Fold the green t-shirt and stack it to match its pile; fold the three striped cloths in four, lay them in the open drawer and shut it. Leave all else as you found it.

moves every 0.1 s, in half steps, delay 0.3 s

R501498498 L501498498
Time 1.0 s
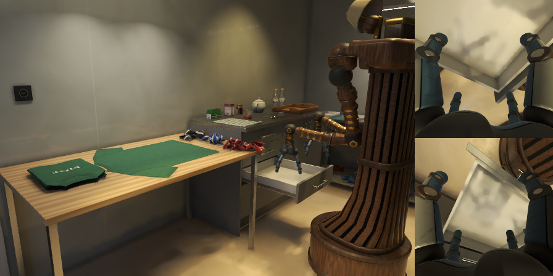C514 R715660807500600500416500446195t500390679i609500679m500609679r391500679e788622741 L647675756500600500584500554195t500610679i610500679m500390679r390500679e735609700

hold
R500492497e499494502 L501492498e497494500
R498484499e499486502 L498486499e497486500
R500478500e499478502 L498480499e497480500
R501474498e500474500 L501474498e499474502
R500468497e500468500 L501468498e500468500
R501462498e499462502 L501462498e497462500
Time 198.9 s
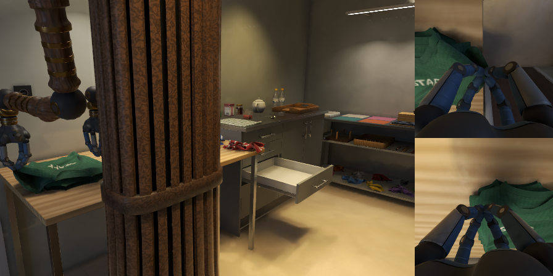C514 R367602596500600500400500499002t500490680i511500681m500512680r489501680e460533548 L298602543499600500501500400007t500514674i512501673m500487673r487500673e387530488

R502514494t500496499i503500499m500503499r497500499
R500514493t500492499i507500499m500507499r493500499
R500514493t500496500i504500500m500504500r496500500
R503514492t500494500i507500500m500507500r493500500
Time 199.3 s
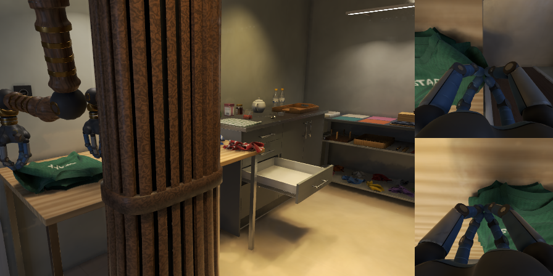C514 R367604595500600500400500499006t500487679i513500680m500513680r487500679e460533548 L298602543499600500501500400007t500514674i512501673m500487673r487500673e387530488

R503514492
R502514494t500495500i506500500m500506500r494500500
R502514494
R503516492t500496500i505500500m500505500r495500500
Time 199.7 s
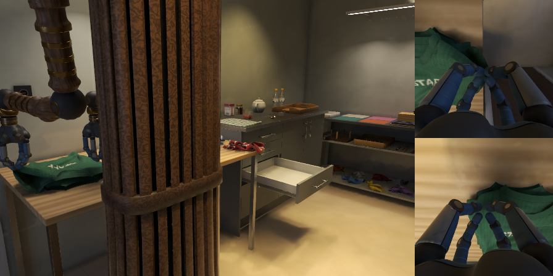C514 R367608594500600500400500499019t500480678i519500679m500519679r481500679e460533547 L298602543499600500501500400007t500514674i512501673m500487673r487500673e387530488

R503516492t500497500
R502514494t500495500i505500500m500504500r496500500
R502512494t500497500i503500500
R501514496
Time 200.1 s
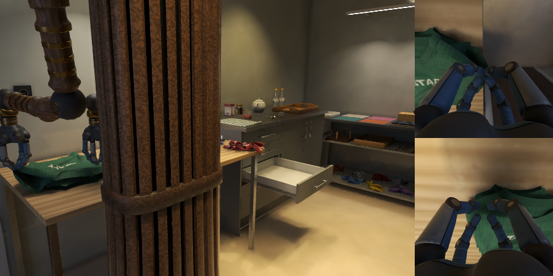C514 R367611593500600500400500499030t500475678i525500679m500525679r475500679e461533547 L298602543499600500501500400007t500514674i512501673m500487673r487500673e387530488

R501514498
R501514498
R501514498
R501514498
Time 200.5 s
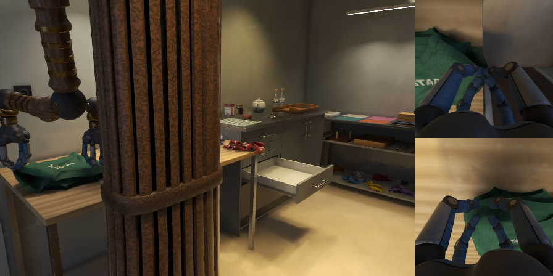C514 R367615592500600500400500499038t500471678i529500679m500528679r472500679e461533547 L298602543499600500501500400007t500514674i512501673m500487673r487500673e387530488

R501512498
R503514500
R503514500
R501514498
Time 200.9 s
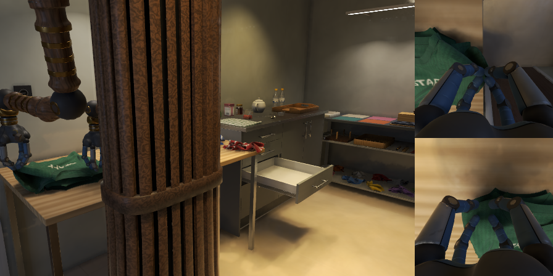C514 R367618592500600500400500499038t500471678i529500679m500529679r471500679e460533547 L298602543499600500501500400007t500514674i512501673m500487673r487500673e387530488

R501514498
hold
hold
Rr499499501
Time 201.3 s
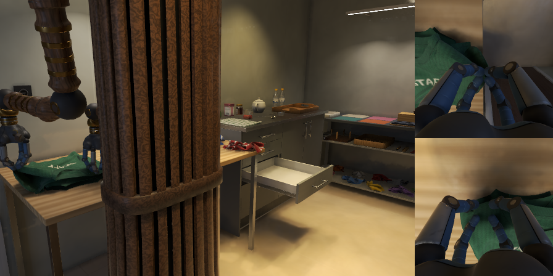C514 R367622592500600500400500499038t500471678i529500679m500529679r471500678e460533547 L298602543499600500501500400007t500514674i512501673m500487673r487500673e387530488

hold
hold
R503502500
Rm499501501
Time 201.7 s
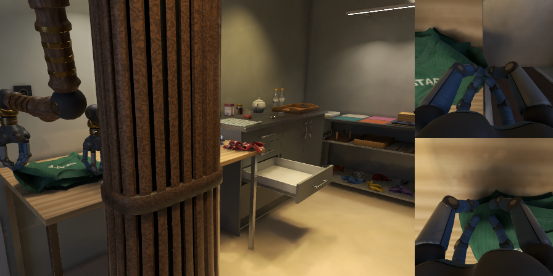C514 R367623592500600500400500499038t500471678i529500679m500528679r472500678e460533547 L298602543499600500501500400007t500514674i512501673m500487673r487500673e387530488

R501502498
R501502498
hold
hold
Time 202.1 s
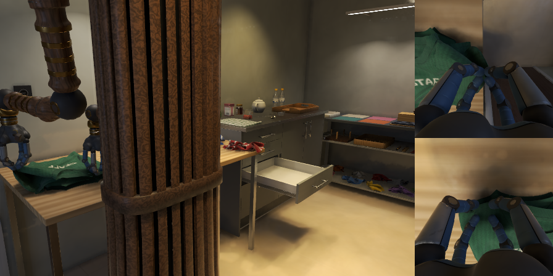C514 R367623592500600500400500499038t500471678i529500679m500528679r471500679e460533547 L298602543499600500501500400007t500514674i512501673m500487673r487500673e387530488

R503502500
Rm500501500
R503502500
hold
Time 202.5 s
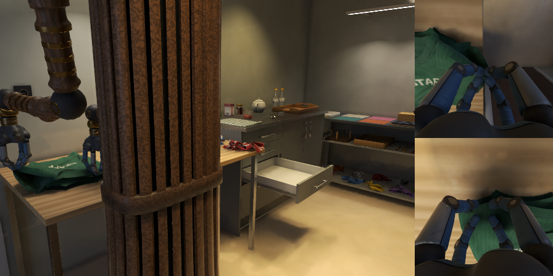C514 R367623592500600500400500499038t500471678i529500679m500528679r471500679e460533547 L298602543499600500501500400007t500514674i512501673m500487673r487500673e387530488

Rm500502501
hold
hold
Rt500501500i498500500m500500501r501500500
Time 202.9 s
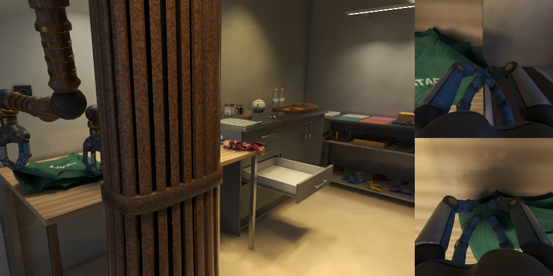C514 R367623592500600500400500499038t500471678i529500679m500528679r471500679e460533547 L298602543499600500501500400007t500514674i512501673m500487673r487500673e387530488

Rt500504500i495500500m500495500r505500500
hold
Rt500504501i495500500m500495500r505500500
Rt500502499i496500498m500496498r504500498
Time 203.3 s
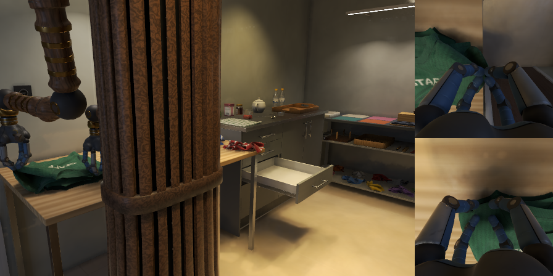C514 R367623592500600500400500499038t500471678i529500679m500529679r472500679e460533547 L298602543499600500501500400007t500514674i512501673m500487673r487500673e387530488

Rt500511495i482500491m500482491r518500491
Rt500520488i471500482m500471482r529500482
Rt500527483i462500473m500462473r537500473
Rt500520486m499469476r529501477
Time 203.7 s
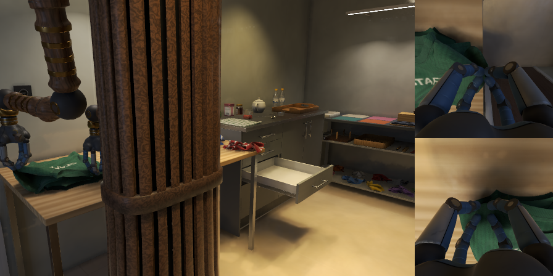C514 R367623592500600500400500499028t500476679i523500679m500524679r477500679e460533547 L298602543499600500501500400007t500514674i512501673m500487673r487500673e387530488

hold
Rt500518487m497470477
hold
hold
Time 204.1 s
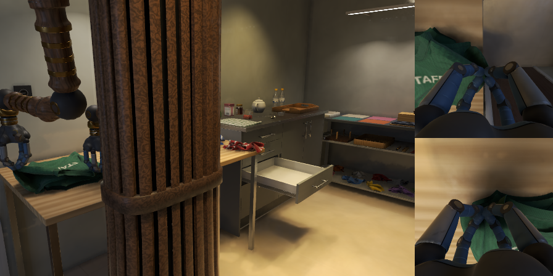C514 R367623592500600500400500499004t500487673i506499670m503511672r491498671e460533547 L298602543499600500501500400007t500514674i512501673m500487673r487500673e387530488

R501500498
hold
hold
hold
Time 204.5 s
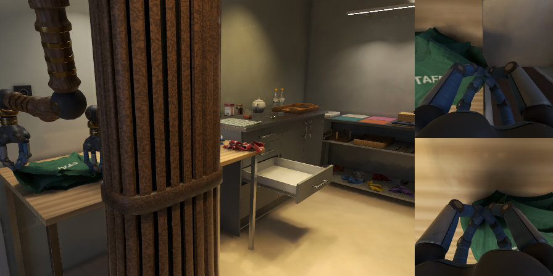C514 R367623592500600500400500499004t500487673i507499670m503511672r491498671e460533547 L298602543499600500501500400007t500514674i512501673m500487673r487500673e387530488

R503498500
R502488501
R499476502
R499472502r527502478
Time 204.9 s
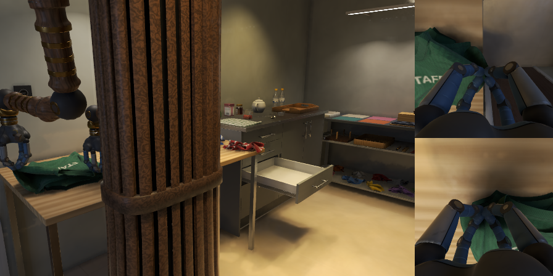C514 R367623592500600500400500499004t500487673i507499670m503511672r491498671e460533547 L298602543499600500501500400007t500514674i512501673m500487673r487500673e387530488

R500474503
R500474503
R499472502t500491507i513501509m497511507r487502508
R499472502t500493507i510501509
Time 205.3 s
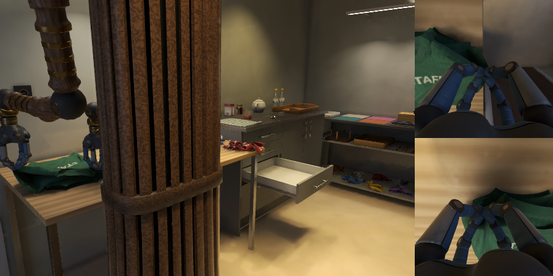C514 R367619592500600500400500499004t500487673i507499670m503511672r491498671e460533547 L298602543499600500501500400007t500514674i512501673m500487673r487500673e387530488

R499474502t500495505i509501508
R498474503t500502501i501501503m500506502
R499472502t500506500i496500501
R500480500i495500500m500501500
